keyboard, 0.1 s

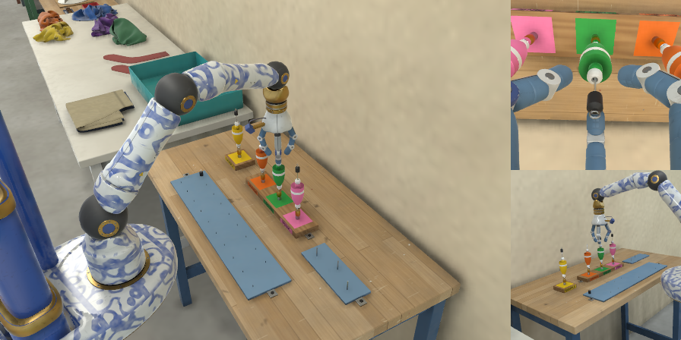R 28 784 1222, 0 100 0, 1 0 100, 45, tips 0 -31 146, 26 15 147, -26 15 147. Base. Camera 979, -3 57 82, 100 5 0

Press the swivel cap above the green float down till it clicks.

> f6 s1 z3
